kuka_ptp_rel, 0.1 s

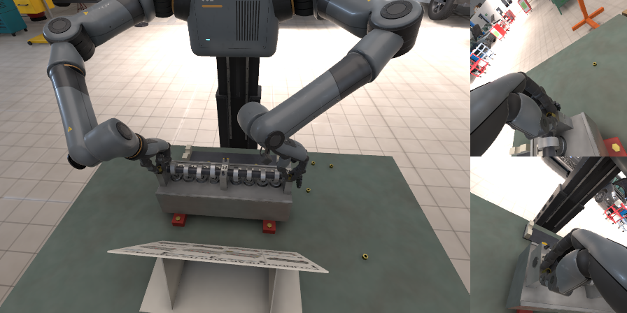R joints 58 57 -78 77 -69 91 46, 450 -198 194, 1 0 -100, -95 33 -1, 5, tips 17 36 123, 24 57 124, 6 57 123, -14 42 56. L joints 74 50 -94 94 -105 100 -14, 450 193 194, 0 0 -100, 25 -97 0, 4, tips 17 -36 123, 24 -57 124, 6 -56 124, -13 -42 57. Torso joints 828. Base. Camera 912 87 704, -72 -8 -69, -9 100 -2

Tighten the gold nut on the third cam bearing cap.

R: PTP_REL {A1 -2.61, A2 2.87, A3 1.10, A4 2.33, A5 2.94, A6 -6.12, A7 7.14}
R: GRIP(0.0)
L: PTP_REL {A1 1.44, A2 1.60, A3 -2.22, A4 4.69, A5 -5.43, A6 -3.26, A7 -6.65}
L: GRIP(0.0)
SET_torso({t1 2.2})
